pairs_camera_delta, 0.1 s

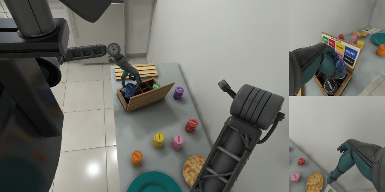R 298 81 551, -5 53 84, 92 -31 24, 96, tips 15 -12 123, 21 106 124, 4 106 125, -13 107 122. L -78 -52 1010, -11 88 45, -99 -10 -5, 48, tips 15 -15 124, 24 -77 125, 6 -78 125, -10 -42 56. Base. Camera 943, 8 -61 -79

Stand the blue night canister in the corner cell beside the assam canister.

R: position x=+0 y=+0 z=+0 | L: position x=+1 y=+3 z=+4 rotation rx=+0.5 ry=-0.1 rz=-0.5 grip=-15 thumb thumb_x=+1 thumb_y=-15 thumb_z=-2 index index_x=-1 index_y=+7 index_z=-1 middle middle_x=+0 middle_y=+8 middle_z=-1 ring ring_x=+0 ring_y=+1 ring_z=+0 | base forward=+0 left=+0 turn_left=+0.0
